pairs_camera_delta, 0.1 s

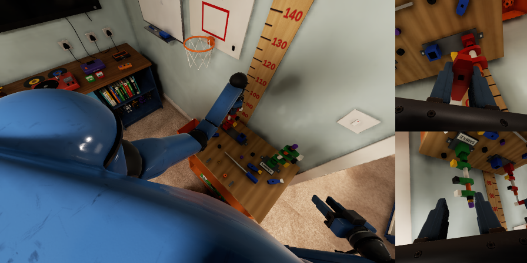R 474 262 502, 8 -31 95, -99 -9 6, 42. L 200 -123 781, 10 42 90, -26 -86 43, 27. Base. Camera 1593, 0 -53 -85

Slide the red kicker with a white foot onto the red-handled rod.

R: position x=+0 y=+0 z=+0 | L: position x=+7 y=-13 z=-4 rotation rx=+0.5 ry=+3.5 rz=+8.4 grip=-27 | base forward=+0 left=+0 turn_left=+0.0
